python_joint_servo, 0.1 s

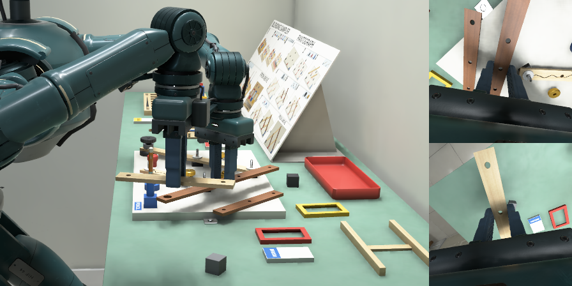R joints 107 91 -82 120 -77 113 -133, 308 -411 139, -1 -1 -100, 25 97 -1, 24. L joints 98 -4 -95 79 99 -87 123, 411 -108 42, 0 0 -100, -65 76 0, 24. Torso joints 243. Base. Camera 260 -1401 442, 10 96 -25, 100 -10 2
right.servo_j([1.876, 1.584, -1.428, 2.095, -1.342, 1.968, -2.329])
right.gripper.move(0.024)
left.servo_j([1.718, -0.074, -1.653, 1.385, 1.733, -1.510, 2.150])
left.gripper.move(0.024)
torso.move(0.243)
base.move(0.000, 0.000, 0.000)

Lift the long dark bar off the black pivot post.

right.servo_j([1.874, 1.585, -1.430, 2.097, -1.343, 1.965, -2.330])
right.gripper.move(0.019)
left.servo_j([1.677, -0.074, -1.685, 1.393, 1.696, -1.471, 2.156])
left.gripper.move(0.019)
torso.move(0.244)
